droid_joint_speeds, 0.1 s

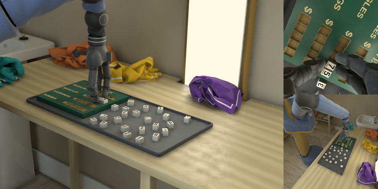R joints -46 129 35 122 -61 12 149, 635 -386 47, 1 -1 -100, 100 3 1, 20, tips 0 -22 177, 15 18 177, -15 22 179. Torso joints 577. Base. Camera -769 -947 629, 90 26 -36, 29 -96 2

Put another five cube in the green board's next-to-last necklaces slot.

[0.00, 0.00, 0.00, 0.00, 0.00, 0.00, 0.00, 0.86, 0.000, 0.000, 0.000, 0.000, 0.019, 0.010, 0.000, 0.000, 0.000, 0.000, 0.000, 0.000, 0.00]
